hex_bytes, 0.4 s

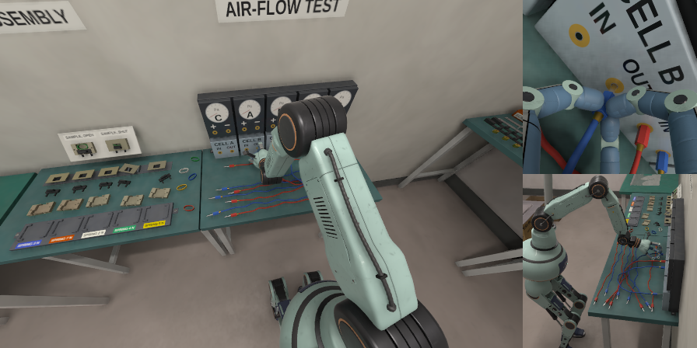R -12 643 612, -19 41 89, 84 -40 36, 8, tips 0 -15 133, 4 3 129, -13 8 132. Base. Head -10 54. Camera 693, 0 81 59, 100 0 0

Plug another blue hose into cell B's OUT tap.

81A81284D80280F7F7FFF80080D7F280080080080D7F37F8800800800800800
